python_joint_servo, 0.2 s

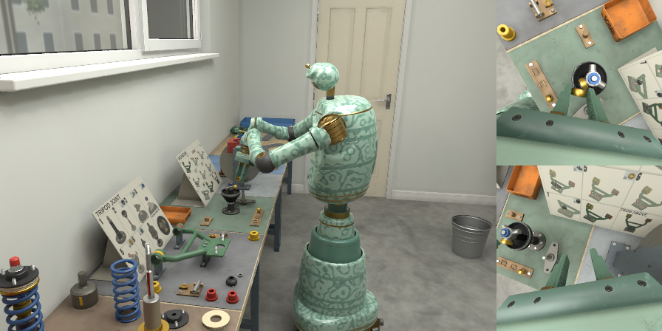R joints 51 40 -44 113 81 -102 -125, 528 -177 215, 43 23 -87, 47 -89 0, 40. L joints 67 8 -72 92 104 -154 2, 490 52 183, 27 31 -91, 74 -68 -1, 29. Torso joints 334. Base. Camera 179 1991 838, 13 -95 -29, -99 -14 0
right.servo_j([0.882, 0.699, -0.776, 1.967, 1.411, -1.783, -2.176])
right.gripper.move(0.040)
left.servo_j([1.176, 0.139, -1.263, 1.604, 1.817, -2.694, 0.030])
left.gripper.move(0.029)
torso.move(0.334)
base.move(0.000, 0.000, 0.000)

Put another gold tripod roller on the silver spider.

left.servo_j([1.293, 0.060, -1.336, 1.421, 1.832, -2.576, 0.060])
left.gripper.move(0.016)
